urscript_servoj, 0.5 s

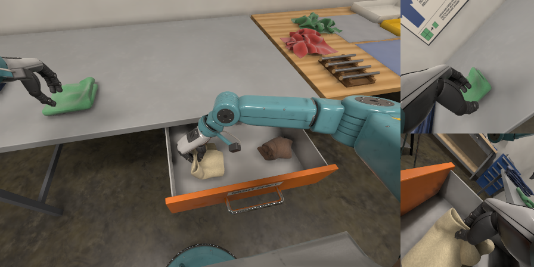R joints 75 34 -85 102 80 -53 -27, 448 -42 735, 0 -5 -100, 1 100 -5, 4, tips 21 27 125, 21 48 125, 4 44 124. L joints 59 38 -20 103 37 -93 23, 617 306 923, 7 0 -100, -100 1 -7, 36, tips 15 -22 124, 21 -72 125, 4 -72 126. Torso joints 200. Base. Head -12 54. Camera 187 -15 1242, 57 -12 -81, -20 -98 0
servoj([1.3075, 0.5910, -1.4796, 1.7836, 1.3912, -0.9249, -0.4625]) # right
rq_move(245) # right
set_thumb([0.021, 0.027, 0.125]) # right
set_index([0.021, 0.048, 0.125]) # right
set_middle([0.004, 0.044, 0.124]) # right
servoj([1.0289, 0.6630, -0.3533, 1.7953, 0.6518, -1.6156, 0.4082]) # left
rq_move(160) # left
set_thumb([0.015, -0.022, 0.124]) # left
set_index([0.021, -0.072, 0.125]) # left
set_middle([0.004, -0.072, 0.126]) # left
set_torso([0.200])
set_base([0.000, 0.000, 0.0000])
set_head([-0.2024, 0.9499])

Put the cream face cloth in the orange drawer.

servoj([1.2650, 0.5679, -1.4808, 1.7409, 1.3831, -0.8732, -0.4996]) # right
rq_move(255) # right
set_thumb([0.021, 0.073, 0.104]) # right
set_index([0.018, 0.021, 0.109]) # right
set_middle([0.006, 0.033, 0.116]) # right
rq_move(159) # left
set_thumb([0.016, -0.021, 0.124]) # left
set_index([0.021, -0.073, 0.125]) # left
set_middle([0.004, -0.073, 0.125]) # left
set_head([-0.2009, 0.9491])
